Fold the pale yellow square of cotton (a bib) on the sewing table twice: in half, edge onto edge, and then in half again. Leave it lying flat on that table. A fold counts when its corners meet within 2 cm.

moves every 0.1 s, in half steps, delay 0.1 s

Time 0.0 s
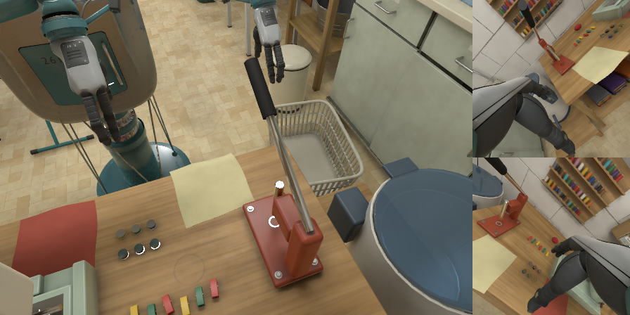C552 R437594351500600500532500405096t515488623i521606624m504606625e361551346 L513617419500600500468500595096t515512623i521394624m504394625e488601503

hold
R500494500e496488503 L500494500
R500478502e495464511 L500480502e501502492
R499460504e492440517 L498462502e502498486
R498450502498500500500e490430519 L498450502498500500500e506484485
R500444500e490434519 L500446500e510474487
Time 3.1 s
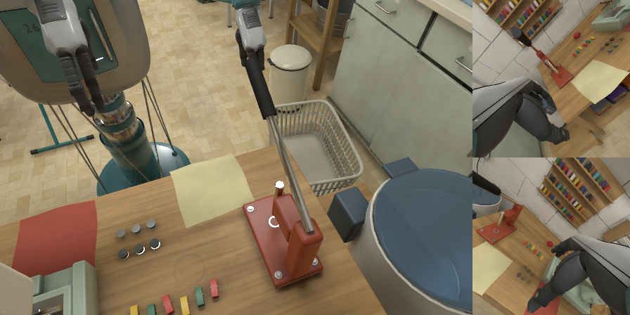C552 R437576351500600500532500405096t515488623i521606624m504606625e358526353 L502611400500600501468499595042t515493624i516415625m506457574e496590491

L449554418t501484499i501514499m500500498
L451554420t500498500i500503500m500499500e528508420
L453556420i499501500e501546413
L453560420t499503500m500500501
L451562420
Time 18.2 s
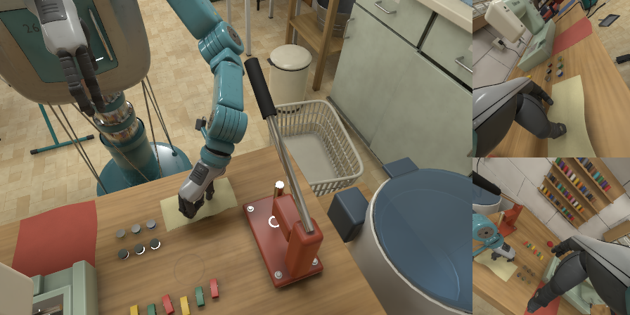C552 R437576351500600500532500405096t515488623i521606624m504606625e358526353 L471657339500600499563500578030t515484624i515422625m506456575e485607427

L500508500502500500500
hold
hold
L500508502
L501508506500492500500i500499501
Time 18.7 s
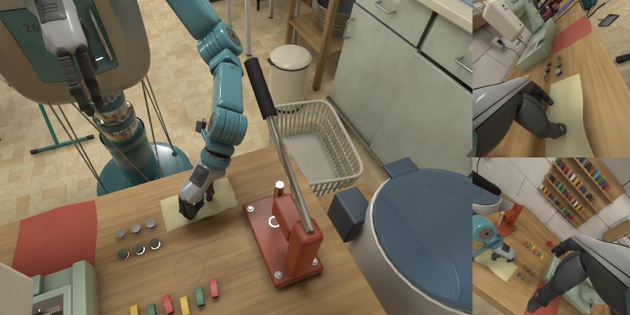C552 R437576351500600500532500405096t515488623i521606624m504606625e358526353 L470658339500600499563500578030t515485624i515423625m506456575e484607427

L501508508500482500500
L502508512502472500500
L502510512502466500500
L502510514502464500500t501500500i500501500
L502510516502464500500i500502500
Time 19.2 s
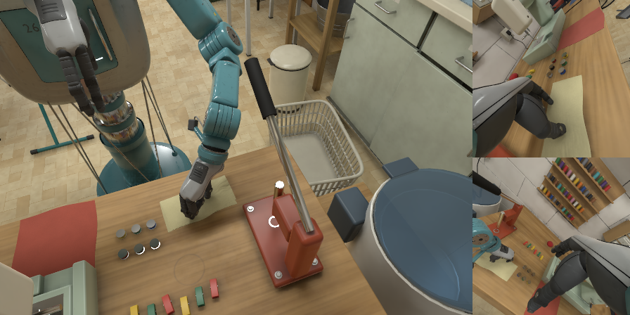C552 R437576351500600500532500405096t515488623i521606624m504606625e358526353 L470658340500600499548501588031t514484624i515421626m506456575e484610432

L500510516502464500500
L500510516502462500500i500503500
L498510514504462499500
L500510516504464499500t502502500i500503500
L500510516502464500500
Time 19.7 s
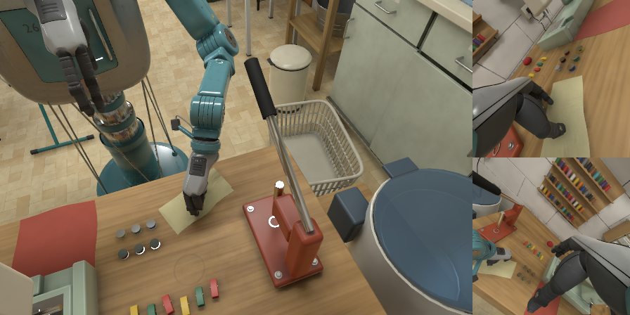C552 R437576351500600500532500405096t515488623i521606624m504606625e358526353 L470658343500600499518501598030t514483624i515421626m506456575e481614439

L500510516502464500500i500504499
L500510516504462499500
L500510514504462499500
L498508514502464500500
L498510516502464500500t501502501
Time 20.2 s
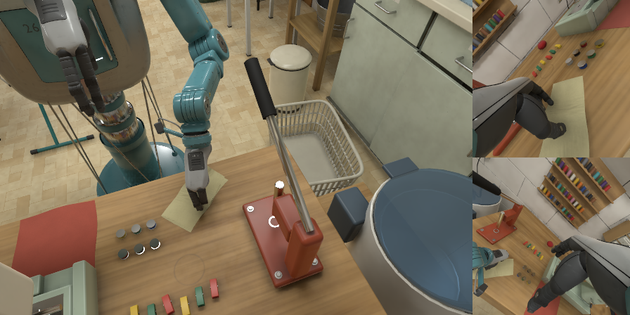C552 R437576351500600500532500405096t515488623i521606624m504606625e358526353 L470658346500600499485501599029t515483624i515424625m506456575e474619442

L498510516502462500500i500500501
L498510514502462500500t501503501
L498510514500464500500
L500510516502464502500
L500510516502462502500t502503500i499500500
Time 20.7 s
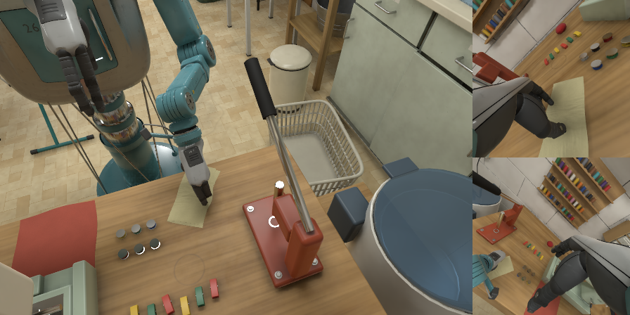C552 R437576351500600500532500405096t515488623i521606624m504606625e358526353 L470658349501600499454501589029t515483625i515423626m506456575e465623443

L498510516502462500500
L498510516502464500500
L500510514502464500500
L500510512502468500500
L500510512502474500500t500502500i500500499
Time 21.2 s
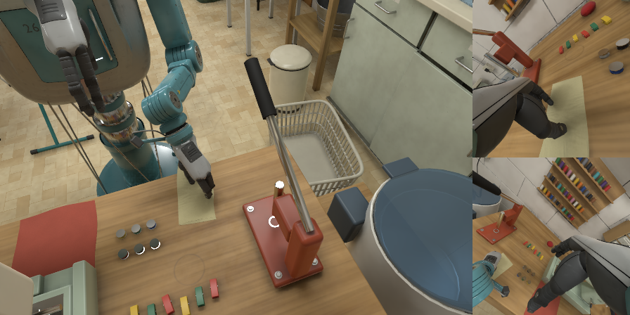C552 R437576351500600500532500405096t515488623i521606624m504606625e358526353 L470658352500600499428501570030t516484624i515423626m506456575e455626442

L499510508502484502500
Li500499500
hold
L499508504t500504501
hold
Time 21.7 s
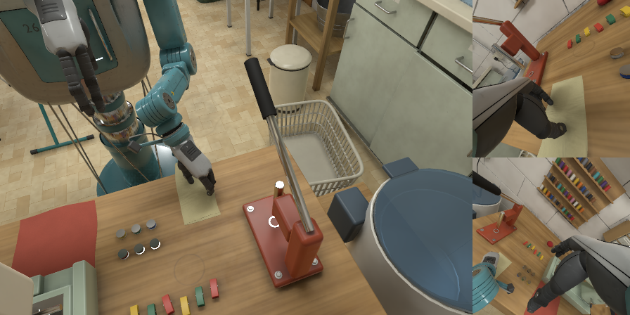C552 R437576351500600500532500405096t515488623i521606624m504606625e358526353 L469658353500600499421501561030t516484624i515423625m506456575e452626441

hold
L497486508500504498500t500506500i501497500e519498510
L494464517497508492500e535496520
L491454523490516487500t499502500e535498538
L484462532486524486500t500499500e528502559
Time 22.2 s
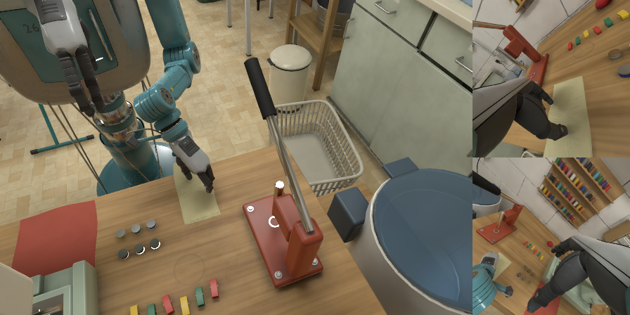C552 R437576351500600500532500405096t515488623i521606624m504606625e358526353 L469655355503600498422503563036t515489625i516420625m506456575e456626443

L483476539484528484500t500498500e526502573
L483484539482528484500i499500500e527496579
L483492539482528484500t500499500e529488583
L483496539480528485500
L483500539480528487500
